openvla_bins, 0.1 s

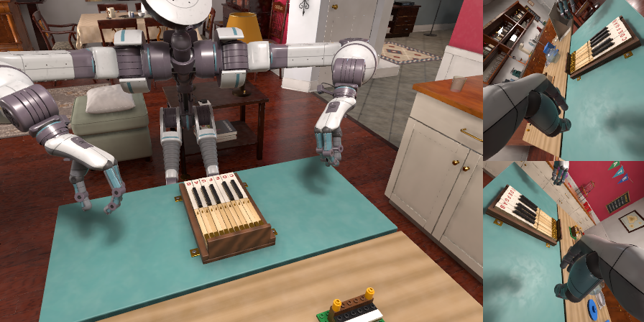R -331 98 749, 2 97 23, 99 1 -12, 40, tips 22 28 153, 30 88 155, 6 89 154. L 268 -10 940, 21 93 29, 66 -35 66, 21, tips 21 -37 153, 30 -79 155, 6 -78 154. Base. Camera 651, 1 -84 -54

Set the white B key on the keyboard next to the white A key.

123 129 128 127 130 130 87 128 128 128 128 128 128 128 128 128 128 128 128 128 128 128 45 128 128 128 128 128 128 128 128 128 128 128 128
